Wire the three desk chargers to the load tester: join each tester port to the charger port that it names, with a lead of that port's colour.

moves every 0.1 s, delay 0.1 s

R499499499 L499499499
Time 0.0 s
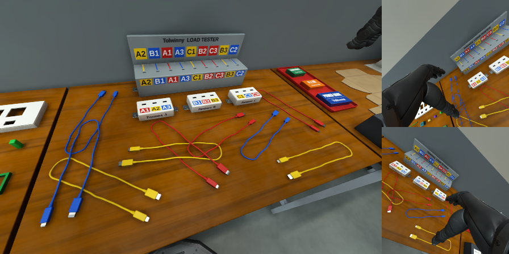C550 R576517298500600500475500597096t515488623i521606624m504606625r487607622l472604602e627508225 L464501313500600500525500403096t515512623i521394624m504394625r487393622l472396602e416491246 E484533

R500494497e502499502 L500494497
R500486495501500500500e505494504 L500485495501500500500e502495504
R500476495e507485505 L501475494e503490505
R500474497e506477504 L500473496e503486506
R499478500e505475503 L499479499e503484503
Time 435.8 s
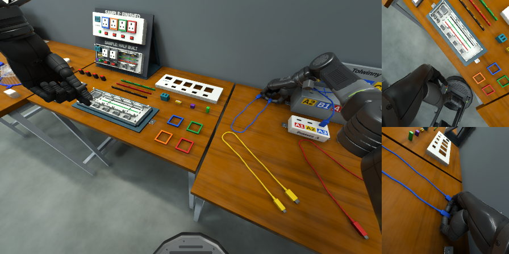C550 R594608378500600500423500564003t517533606i518558607m507544573r490540565l479539559e595555291 L439554316564571470564429469009t515471624i515436625m506456575r490460566l478461560e382519258 E500536

R500495498t501509497i502491497m500500497r500500497
R499490498i501491496m500500497r500500497l501501497
R499483498t500509496m500500497r500500497
R499477497t501510495i501490495m500500497r500500497l500500498
R495468496500502501500i501490495m500500497l500500498e512480491
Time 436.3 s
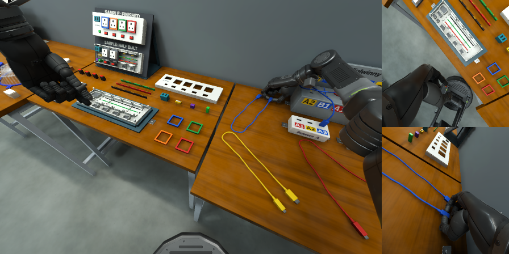C550 R594605377501600500423501563002t518534606i519558607m507544569r490540561l479540555e595553290 L439554316564571470564429469009t515471624i515436625m506456575r490460566l478461560e382519258 E500536

R489462494500504503500m500500497r500501497l500500498e520475486
R478467489499508505500 L504499499
R469476484499511508500m500501498l500501498 L508499499
R461484481498514510500 L513499500
R456486479498516511500t501510495m500501498r499501499 L517499500
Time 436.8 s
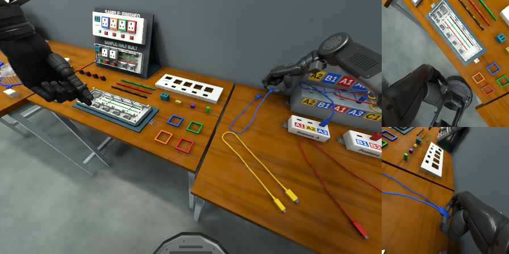C550 R586592374495600499429497570002t518534606i518558608m507544564r490541557l479540552e607543283 L441554316564571470564429469009t515471624i515436625m506456575r490460566l478461560e382518259 E500536

R451486477497517512500e520485479 L522499501
R450485476497517512500r500501499l500501499 L525499501
R450485477497517512500 L528499501
R450486477498518512500 L530499501
R450486477498518512500r499501500e500475491 L531499502e518490514
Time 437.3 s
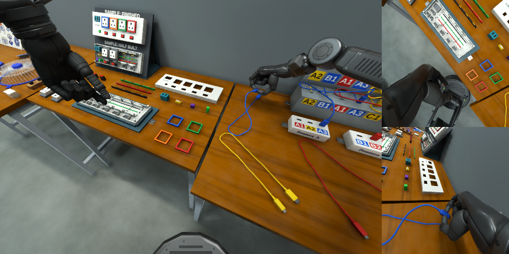C550 R564585365477597499452489587002t518534606i518558608m507545563r490542556l478541551e616536272 L451553317564571470564430469009t515471624i515436625m506456575r490460566l478461560e387516263 E500536

R452486476497517513500 L530499502e519489513
R451486476497517513500e492473497 L529499502
R452487477497517512500e490478500 L528499502
R452487477497517511500e491490505 L526500503
R452487477497517512500e491499509 L525501505
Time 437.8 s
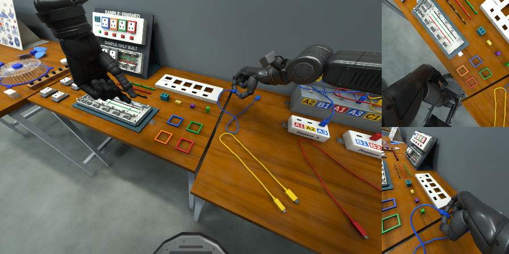C550 R540579354459591505481486597002t518534606i518558608m507545563r489543556l478542551e615524269 L466554318564571470564430469009t515471624i515436625m506456575r490460566l478461560e395511269 E500536

R451486478497518512500e489502513 L524501506
R451486477497518512500e482499517 L522503507
R451486477497518512500e477498520 L519504508
R450486477497518512500e471495522 L516505509
R451486478498518512500e466495524 L514504510
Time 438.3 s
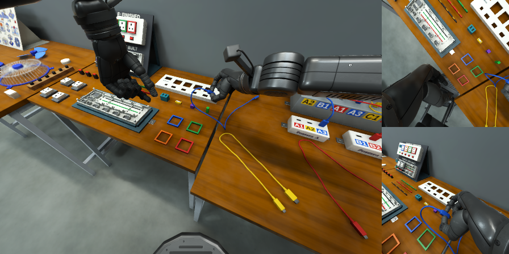C550 R516573344446583515511490599002t518534606i518558608m507545563r489543556l478542551e608523275 L477555322564571470564430470009t515471624i515436625m506456575r490460566l478461560e404510275 E500536

R453487477498517512500e462493523 L512505510
R457488479498515511500e459493521 L510504509
R463490481498513509500e462492517 L508504506
R472492487498510507500e468493512 L505502504
R484495492499506504500e481496507 L503500502
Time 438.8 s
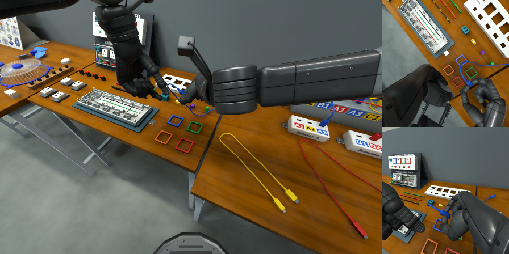C550 R494567335437573528538497593002t518534606i518558608m507545563r489543556l478542551e591520285 L482558326564571469564429469009t515471624i515436625m506456575r490460566l478461560e410510280 E500536

R494497496 L502499500
hold
hold
hold
hold
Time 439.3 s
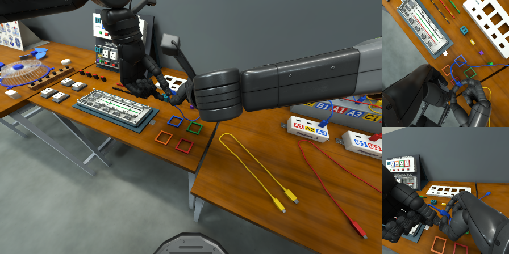C550 R490567334437571531543499590002t518534606i518558608m507545563r489543556l478542551e586519287 L483559327564571470564429469009t515471624i515436625m506456575r490460566l478461560e410511280 E500536

hold
hold
hold
R501499500
L501498499
hold
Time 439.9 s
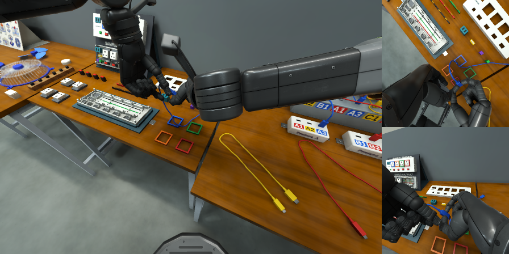C550 R490567334436571530543499590002t518534606i518558608m507545563r489543556l478542551e586519287 L483559327564571470564429469009t515471624i515436625m506456575r490460566l478461560e410511280 E500536

hold
L500499498
Rt500509496i502490494 L500499499499500500500t500499500i500501500
Rt500508497i502491495 L504502504497500500500t500497499i500503499m500500499r500500499
L508505511495500499500t500499500i500501500m500501500r500499500
Rt500507497i502492495 L510507514495500499500t500497500i500502500m500500499
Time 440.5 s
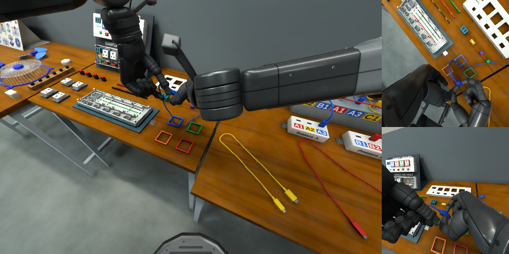C550 R490567334437571530543499590002t517534606i518558608m507545563r489543556l478542551e587519287 L484559328564570469564429471008t515470624i515437625m506456574r490460566l478461560e411511281 E500536

L510506513t501493499i501506499m500500498r500500498l501500498
L509504510498500500500t500501500i500499500m500499500r500501500l501500500
L508503507m500500501
Rt501506497i501493496 L506501504i499496501r500500501l500500501
hold
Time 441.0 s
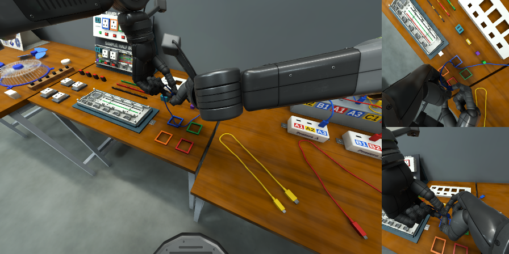C550 R490567334437571530543499590002t517534606i519558608m507545563r489543556l478542551e586519287 L488562333564568464563427475005t515468624i516438625m506456574r490460566l479461559e419514286 E500536

hold
Lt500499500i500502500
Lt500496500i501505500
hold
Li501505500
